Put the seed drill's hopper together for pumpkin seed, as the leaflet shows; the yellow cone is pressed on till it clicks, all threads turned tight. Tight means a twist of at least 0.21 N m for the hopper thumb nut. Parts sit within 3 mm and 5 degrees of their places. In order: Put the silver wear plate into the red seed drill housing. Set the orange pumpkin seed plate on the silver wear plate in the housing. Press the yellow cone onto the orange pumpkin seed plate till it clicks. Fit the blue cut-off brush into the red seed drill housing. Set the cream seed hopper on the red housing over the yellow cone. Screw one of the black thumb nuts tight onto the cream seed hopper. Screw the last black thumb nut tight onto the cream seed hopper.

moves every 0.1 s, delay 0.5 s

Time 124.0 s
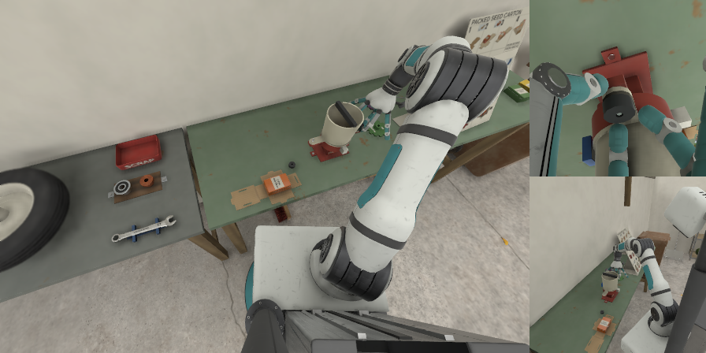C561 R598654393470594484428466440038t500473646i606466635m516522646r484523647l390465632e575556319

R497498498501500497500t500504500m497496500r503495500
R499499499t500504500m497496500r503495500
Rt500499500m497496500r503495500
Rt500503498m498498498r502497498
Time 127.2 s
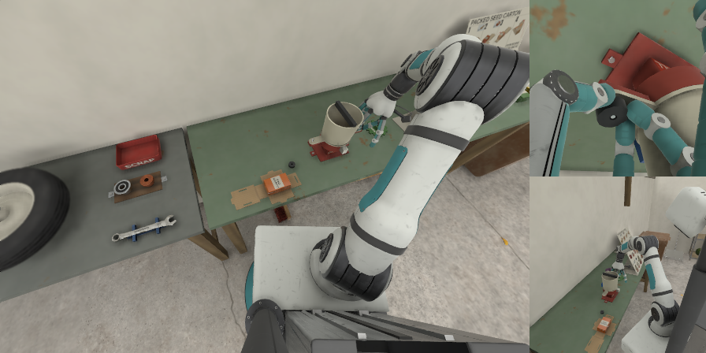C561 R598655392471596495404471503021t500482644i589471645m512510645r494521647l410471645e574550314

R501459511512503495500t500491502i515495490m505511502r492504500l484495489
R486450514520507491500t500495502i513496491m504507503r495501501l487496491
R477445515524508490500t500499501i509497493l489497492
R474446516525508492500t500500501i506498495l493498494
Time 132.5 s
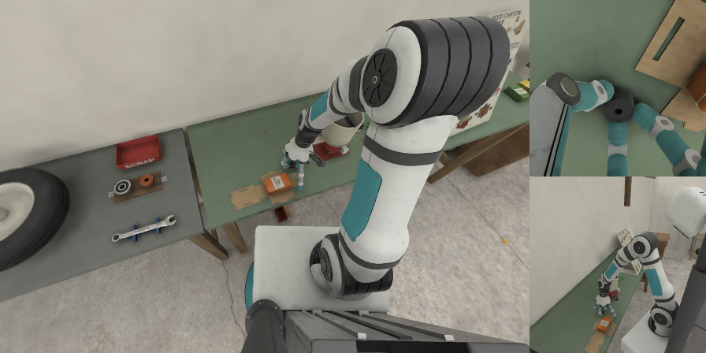C561 R529679362488599502402488515023t500481647i611464631m512516647r488516647l390464632e543536299

R472455496509514504500i494502504l504501503
R478459497507523505500t500510494i493502504m494492496r507493495l505501503
R492470498503531505500t500511494i493502504m493491495r507492495l503501502
R505482499499536505500t500512493r508491494l501500500
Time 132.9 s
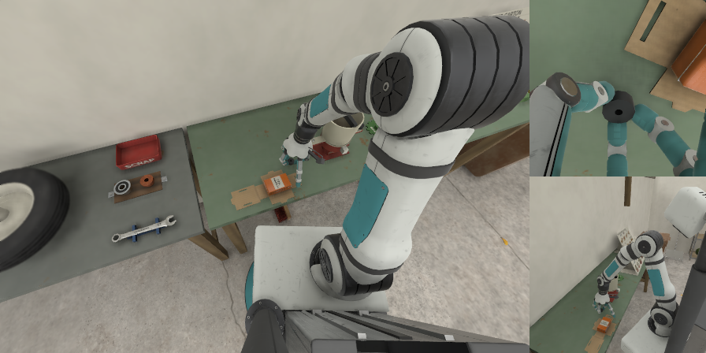C561 R526670362488599504402487516023t500481646i604466637m512516646r488516647l397467638e543533293

R513489500497538506500i496501502l500500499
R515492501497539506500i496501502m493491494l501500500
R515492501497539505500l503501502
R515493500498538505500l505502503
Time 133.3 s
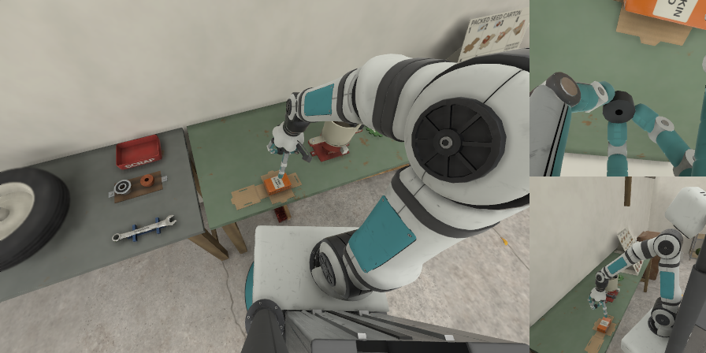C561 R515652362486597520410479539023t500482646i596469642m512516647r488516647l403468642e544528274

R515493501498538505500
R515493503497538505500l501501501
R515494506497538504500l501500500
R515495508496538503500
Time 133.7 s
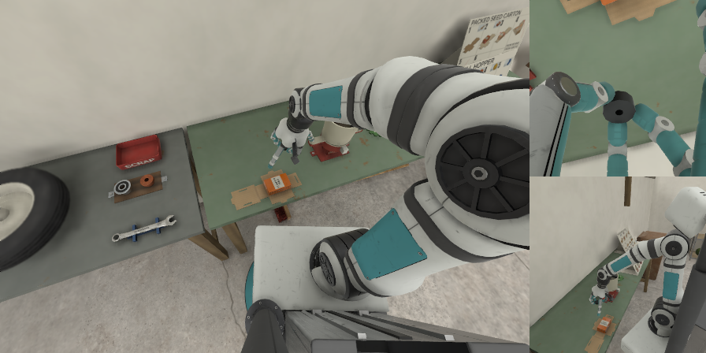C561 R520647362491597523448475582023t500482646i591470644m512516646r488516647l405469642e545527267

R515496510495539503500t500511494l500500499
R514497511495539502500l501500500
R514497512496538501500
R515497512496538501500
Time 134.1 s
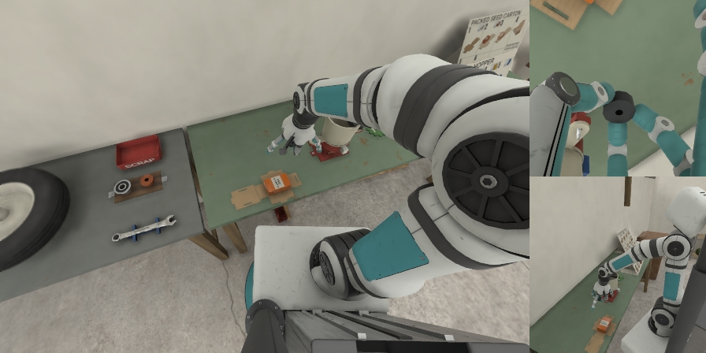C561 R527644363497597523503477597023t500482646i590471645m512516646r488516647l408470645e546527265

R517498513496538500500
R519500514497536499500
R525505513499526499500
R527509511499515500500
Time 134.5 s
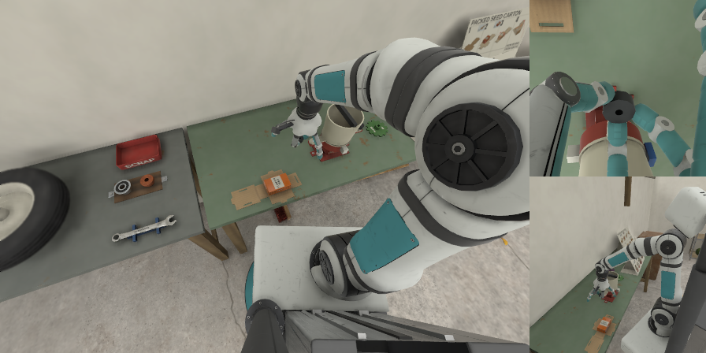C561 R533643367505599515557485581023t500482646i590471645m512516646r488516647l409470644e545527271

R519506506500507500500t500510495m493493496r507493495l501501501
Rt500508496i499501500m495494496r506495496
hold
R500499499r506494496
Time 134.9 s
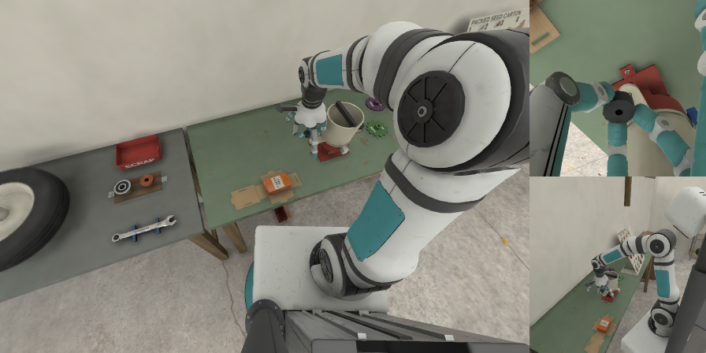C561 R541643373511599506591488541023t500482646i590471645m512516646r488516647l410470645e544529281

Rm494494496
R502501499
R504503498
R504504498
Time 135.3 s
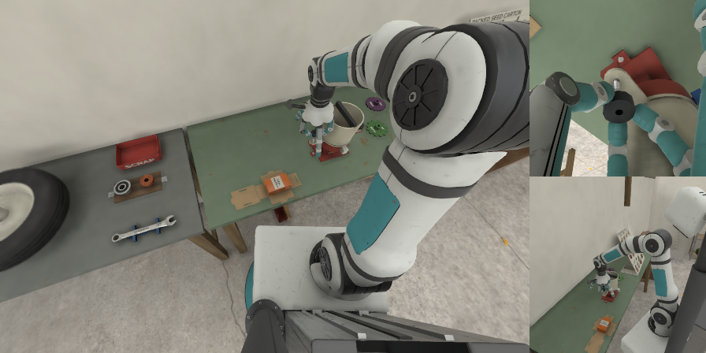C561 R547645375511599504594488532023t500481646i589471645m512516646r488516647l411471645e545530286

R503504499
R501504499
R501504499
R501504499
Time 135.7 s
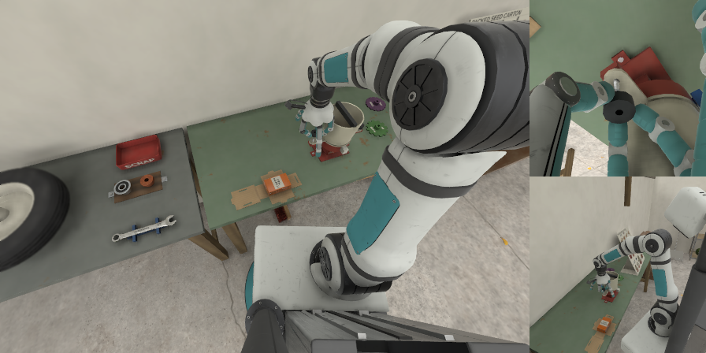C561 R547646376512599504594488532023t500481646i589471645m512516646r489516646l411471646e545530286

R501504499
R501504498
R501504498
R501504499
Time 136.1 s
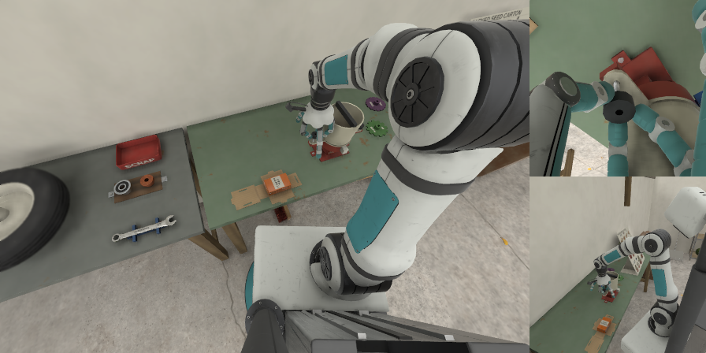C561 R548648376512599504594488532023t500481646i589471645m512517646r489516646l411471646e545531287

R501504500
R501504499
R501504499
R501504499
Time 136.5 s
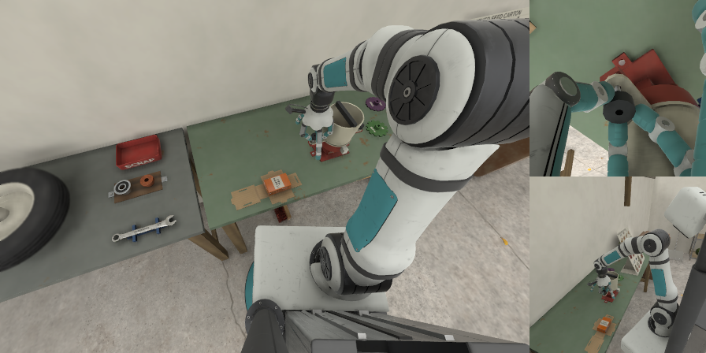C561 R548650375512599504594488532023t500481646i589471645m512517646r489516646l411471646e545531288

R501503499
R501503499m494493496
Rt500509495m493492495r507492495
R501499499t500511495m492491495r507491494
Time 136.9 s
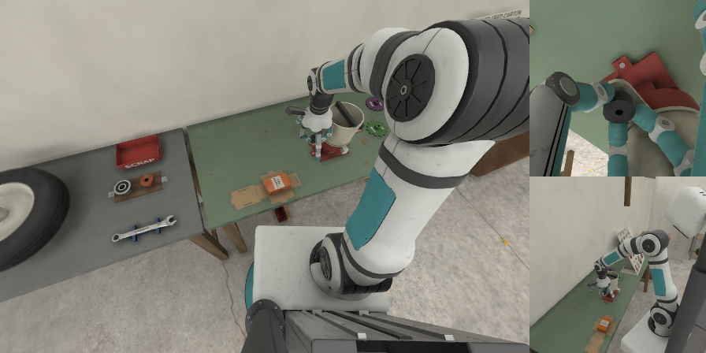C561 R548652375512599504594488532023t500481646i589471645m512517646r489516646l411471646e545532289

Rr508491494
Rt500511494
Rm492491494
hold
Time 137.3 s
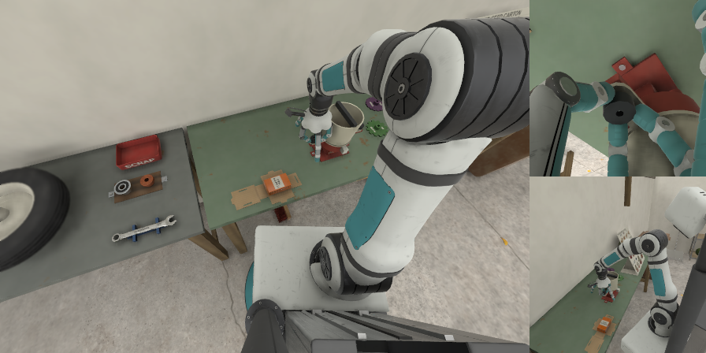C561 R548654376512599504594488532023t500482646i589471645m512517646r489516646l411471646e545532290

hold
R499501499500500499500t500509495m493492495r506493495
R496502500501500498500t500503498m497497498r502497498
R493503501501500497500t500499500m501500500r500499500
R490505502502500496500r501499500
R488506503502499495500t500497501m501499500r502498499
R488506503502499495500m501500500r504497498
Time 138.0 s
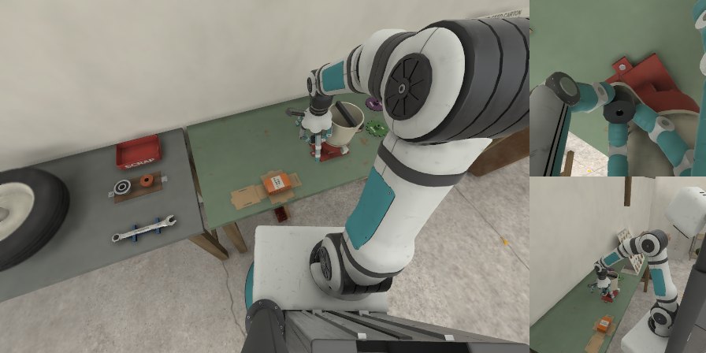C561 R548653376512599504594488532023t500482646i589471645m512516646r489516646l411471646e545532290

R489506503502500495500t500496500m501502499r505494496
R489505502502500496500t500493500i507498497m503505499r506493495l493498496
R487504498t500490501i515495491m505507500r507493494l487496492
R485503494t500488501i516495491m507509500r507492493l482494488
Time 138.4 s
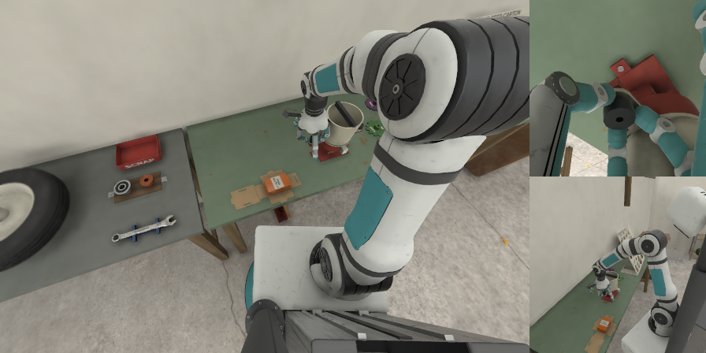C561 R545654376516598506593483532029t500482645i589471645m513519647r484521649l411471646e543532291

R483501496t500487501i515495490m507510501r506490493l485495490
R482500500t500488500i511496492m507510500r507489492l488496491
R485500507t500488500i507497494m507510500r508495494
R490499511500499500500m505506500l496498496
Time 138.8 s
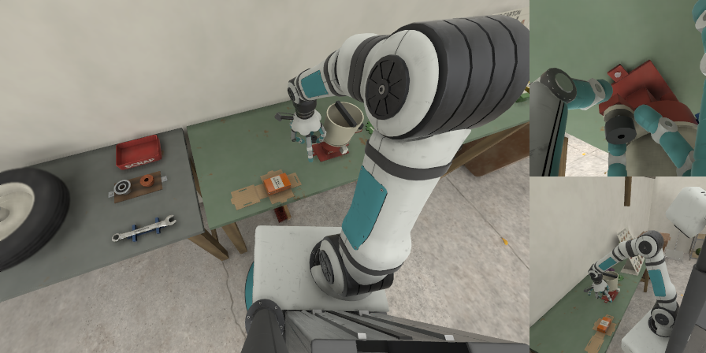C561 R542656377525597508591474531042t500478646i590471645m514520646r475533651l410471645e541533293

R497499513i503499497r502505500
R504499513t500499500r501507502
R510500510r499508503
R515500506r498511504
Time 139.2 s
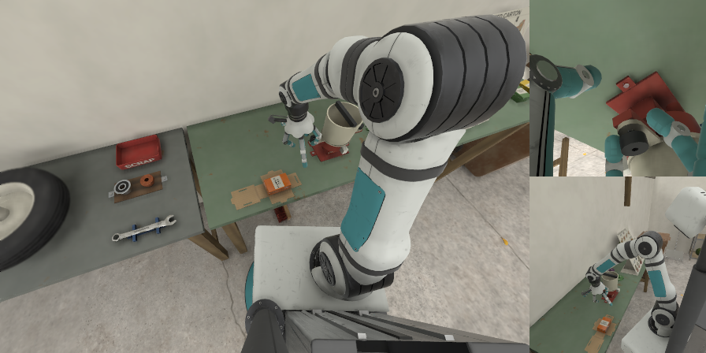C561 R536657376525597508591474531060t500463647i608465633m522530647r473530645l391465633e539533293

R518501499r495512505
R517501492r492512505
R512501486r491511504
R506500484r489506503
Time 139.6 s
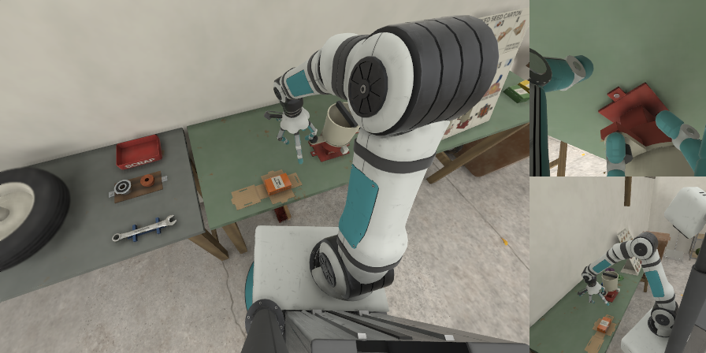C561 R534657381525596508591474531067t500455647i612463630m526536647r478527641l388463629e538535297

R498500484r490502502
R492499486r491497501
R488499493r497495500
R487499499r500492499
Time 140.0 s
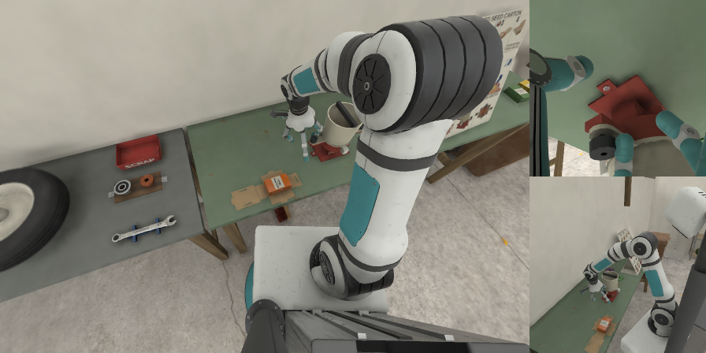C561 R539657382525597508591474532071t500455647i613463629m526536647r482537645l387463629e540535296

R487499505r503491499
R490499510r507490498
R496499514r510489498
R503499515r512491498
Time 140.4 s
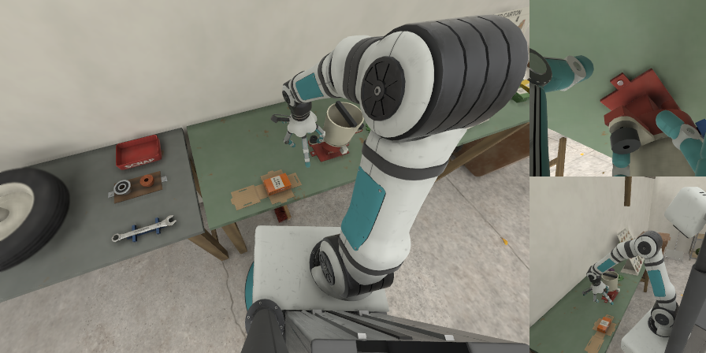C561 R539657376525597509591474532080t500455647i613463629m526536647r470546648l387463629e540533293

R510499513r513497499
R515500509r512504500
R519502502r509511502
R519503495r504518505
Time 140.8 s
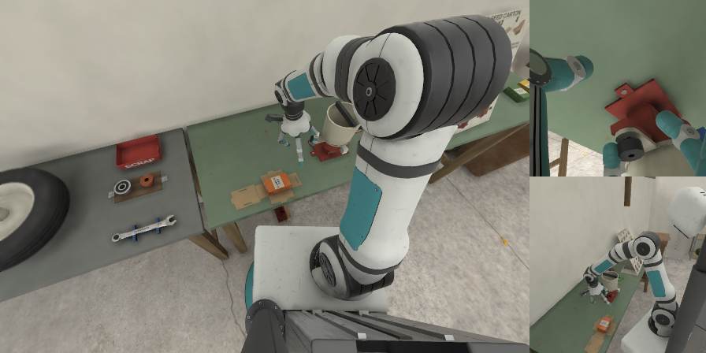C561 R533657378525597508591474531080t500455647i613463629m526536647r462539647l387463629e538534295

R515503488r496522507
R510503483r488523508
R502502482r483519506
R494501484r480511504
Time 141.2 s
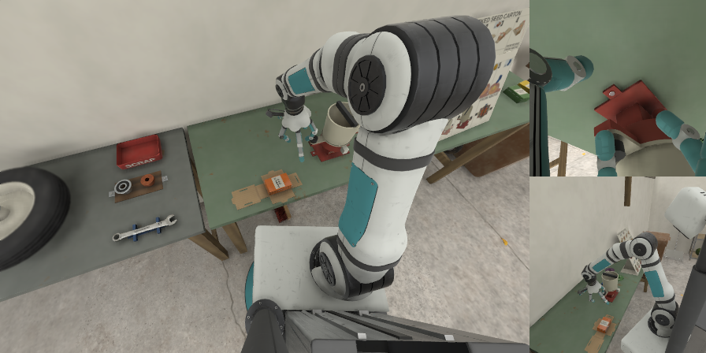C561 R536656383525596508591474531065t500455647i613463629m526536647r473518642l387463629e539535298

R488500490r485502501
R486500497r490495500
R487499504r497490500
R490499510r504486499
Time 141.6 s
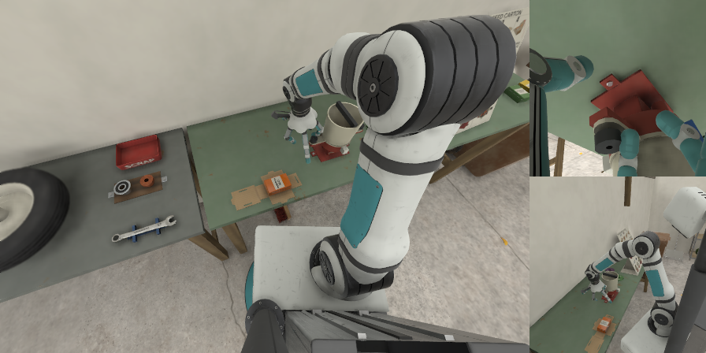C561 R540656379525596509591474532069t500455647i613463629m526536647r490538644l387463629e540534294

R495499514r509483499
R501499515r516481498
R507499514r523482498
R512499511r530483497
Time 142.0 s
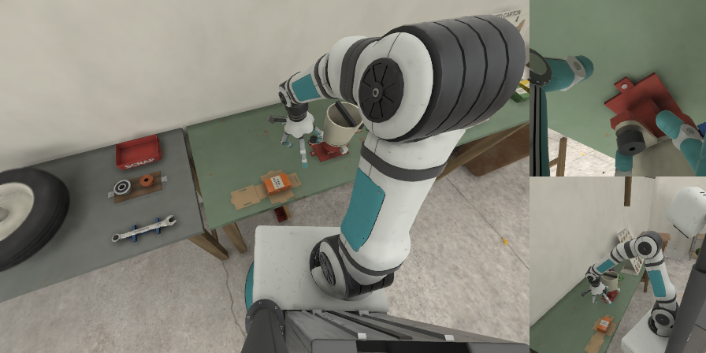C561 R536657376525597509591474532086t500455647i613463629m526536647r467554648l387463629e539533293

R514499506r534485497
R513500501r537489496
R509500497r537492496
R504500493r535495495
